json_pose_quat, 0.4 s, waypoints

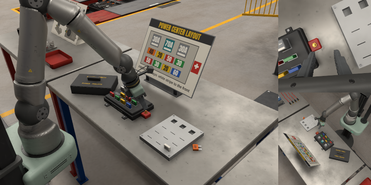R 405 -223 104, 30 -15 -94, -54 -84 -4, 38. Base. Camera -341 -796 767, 66 52 -54, 59 -80 -5
{"arm": {"position": [0.405, -0.223, 0.104], "rotation": [0.028, 0.945, -0.279, 0.167], "gripper": 0.038}, "base": [0.000, 0.000, 0.000]}

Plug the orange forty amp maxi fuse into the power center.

{"arm": {"position": [0.389, -0.385, 0.090], "rotation": [0.044, 0.913, -0.380, 0.141]}}
